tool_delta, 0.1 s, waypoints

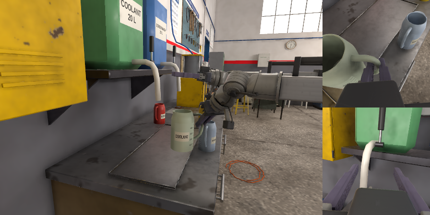R 59 24 789, -100 -8 -4, -4 2 100, 72. L 151 206 691, -24 68 69, 95 0 33, 9. Camera 394, 0 20 98, 100 -1 0

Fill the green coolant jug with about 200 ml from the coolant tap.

R446490445493472500506 L466525463493500506491
